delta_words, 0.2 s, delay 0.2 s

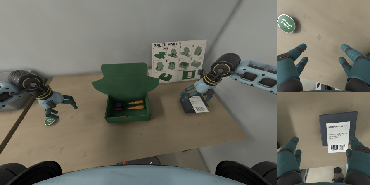R 311 423 298, 0 100 7, 100 0 0, 112, tips 19 -66 131, 19 66 131, -19 66 131, -19 -66 131. L -403 459 239, 1 100 0, 79 -1 61, 78, tips 18 47 131, 19 -47 131, -19 -48 131, -19 47 131. Base. Head 0 52. Camera 565, 0 79 61, 100 0 0

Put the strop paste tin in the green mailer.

R right 0 tipaway 0t500500500i500500499m500499499r500501499 L left 114 down 14 near 20 cw 10 tipleft 1 open 1t500500500i500500500m500500500r500500500 B500500500
